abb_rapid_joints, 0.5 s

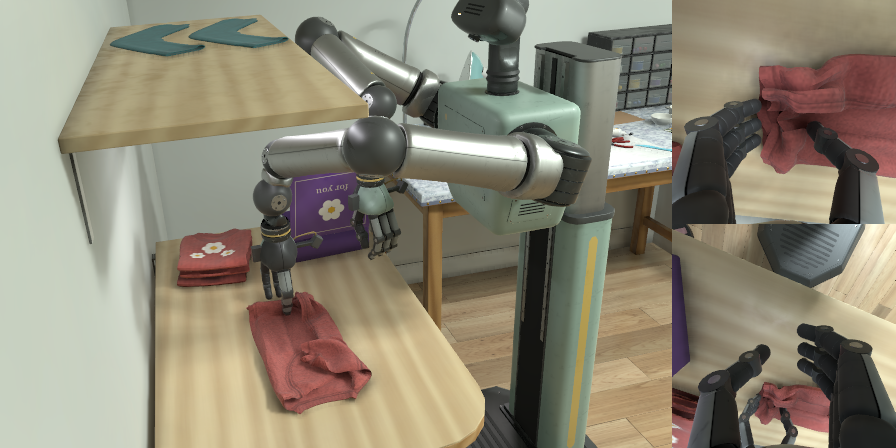R joints 123 15 -102 132 -66 21 94, 333 -26 98, 0 0 -100, -41 91 -1, 30, tips 0 -25 145, 23 23 147, 0 23 146, -23 22 147. L joints 108 9 -114 88 -69 19 82, 544 11 28, 0 -2 -100, -5 100 -2, 51, tips 0 35 145, 23 -33 147, 0 -33 146, -23 -34 147. Torso joints 586. Base. Camera 708 1235 750, -21 -89 -41, -97 25 -5
T_ROB_R: MoveAbsJ [122.8,15.1,-102.3,132.5,-66.2,20.7,94.0], vmax, fine, tool0;
T_ROB_R: g_MoveTo 30.4;
T_ROB_R: Set_thumb [0.0,-24.9,145.0];
T_ROB_R: Set_index [23.0,23.2,146.6];
T_ROB_R: Set_middle [0.0,23.2,146.4];
T_ROB_R: Set_ring [-23.0,22.2,147.0];
T_ROB_L: MoveAbsJ [108.2,8.5,-113.6,87.5,-68.8,19.1,81.6], vmax, fine, tool0;
T_ROB_L: g_MoveTo 51.1;
T_ROB_L: Set_thumb [0.0,35.4,145.2];
T_ROB_L: Set_index [23.0,-33.3,146.8];
T_ROB_L: Set_middle [0.0,-33.4,146.3];
T_ROB_L: Set_ring [-23.0,-34.1,146.7];
Set_torso [586.3];
Set_base [0.0,0.0,0.0];

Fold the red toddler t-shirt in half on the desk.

T_ROB_R: MoveAbsJ [122.8,15.1,-102.4,132.4,-66.2,20.7,93.9], vmax, fine, tool0;
T_ROB_R: g_MoveTo 30.7;
T_ROB_R: Set_thumb [0.0,-24.8,145.1];
T_ROB_R: Set_index [23.0,23.3,146.5];
T_ROB_R: Set_middle [0.0,23.7,146.5];
T_ROB_R: Set_ring [-23.0,21.7,146.5];
T_ROB_L: MoveAbsJ [106.9,8.3,-114.0,87.1,-68.1,18.0,81.5], vmax, fine, tool0;
T_ROB_L: g_MoveTo 51.2;
T_ROB_L: Set_thumb [0.0,35.8,144.8];
T_ROB_L: Set_index [23.0,-33.7,146.8];
T_ROB_L: Set_middle [0.0,-33.6,146.2];
T_ROB_L: Set_ring [-23.0,-33.9,146.8];
